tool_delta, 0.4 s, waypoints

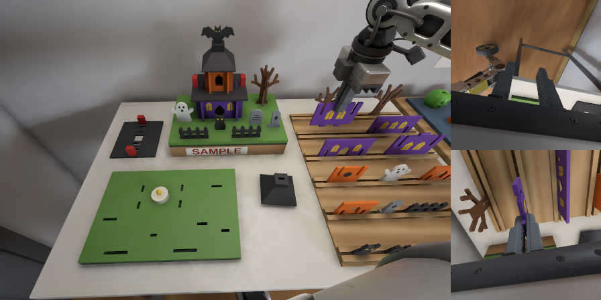R 280 318 408, 0 100 1, 5 1 -100, 5. L -468 271 84, 0 100 0, -4 0 100, 34. Base. Head -17 50. Camera 438, 0 77 64, 100 0 0

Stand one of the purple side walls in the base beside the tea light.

R363548452500500448496 L500500500
